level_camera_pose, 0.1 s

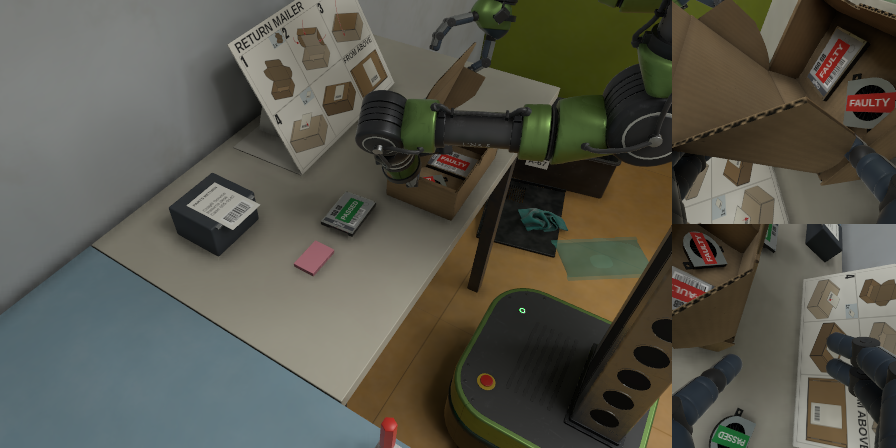R 226 578 1033, -72 61 -34, -69 -68 24, 67, tips 0 -43 145, 12 42 147, -12 42 147. L 128 628 808, 28 45 85, 12 86 -49, 91, tips 0 51 146, 12 -58 146, -12 -56 147. Base. Camera 758, -2 72 69, 100 3 0
R556644508428561466431432524067t500500500i500500500m500500500 L532657452528545585512586451091t500500500i500500500m500500500 B500500500

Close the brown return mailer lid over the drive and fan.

L532658452528544585512587452098t500507500i500502500
